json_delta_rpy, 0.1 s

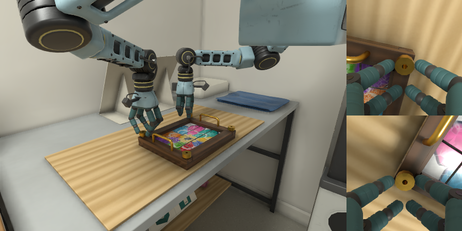R 434 -111 58, 0 0 -100, -49 87 0, 25, tips 18 -20 130, 19 21 131, -19 10 127, -19 -9 127. L 421 102 59, 0 0 -100, 98 21 0, 25, tips 19 21 130, 19 -20 131, -19 -10 127, -19 9 127. Base. Camera -76 490 332, 65 -68 -34, -72 -69 -1

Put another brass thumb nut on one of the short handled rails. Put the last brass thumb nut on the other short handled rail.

{"right": {"position": {"x": -3.9, "y": 1.7, "z": 0.1}, "rotation": {"roll": 0.0, "pitch": 0.0, "yaw": 12.0}, "grip": 0.22, "middle": {"middle_x": 0.0, "middle_y": 4.8, "middle_z": 1.1}, "ring": {"ring_x": 0.0, "ring_y": -5.0, "ring_z": 1.1}}, "left": {"position": {"x": 3.3, "y": 2.9, "z": 0.8}, "rotation": {"roll": -0.1, "pitch": 0.1, "yaw": 12.4}, "middle": {"middle_x": 0.0, "middle_y": -4.9, "middle_z": 2.1}, "ring": {"ring_x": 0.0, "ring_y": 5.9, "ring_z": 2.1}}}
